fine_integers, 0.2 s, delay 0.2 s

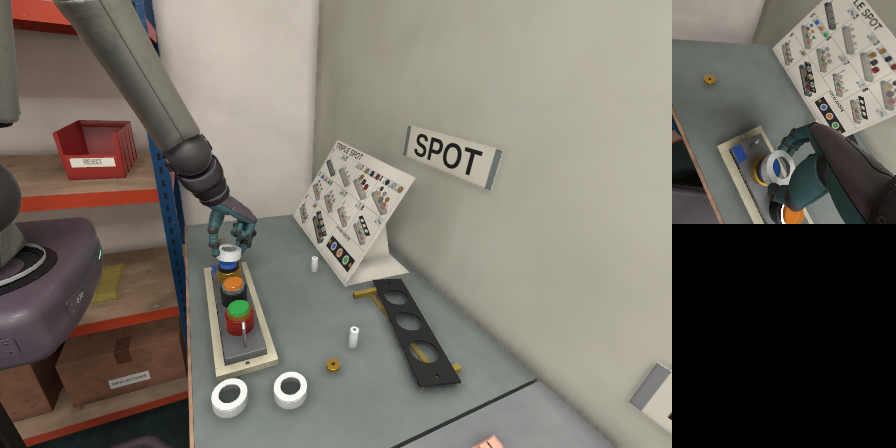R 370 157 110, -16 -9 -98, 87 46 -19, 45, tips 15 17 124, 24 76 125, 7 77 125, -10 42 56, -22 42 51. Base. Camera 320 -479 472, 40 81 -43, 91 -40 7
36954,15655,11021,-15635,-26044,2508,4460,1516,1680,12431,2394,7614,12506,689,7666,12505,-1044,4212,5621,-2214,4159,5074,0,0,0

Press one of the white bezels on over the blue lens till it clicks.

37069,15828,9423,-15635,-26045,2506,2967,1896,5624,11100,2159,5537,12002,606,5574,11810,-1065,4233,5608,-2181,4157,5060,-9,-8,1
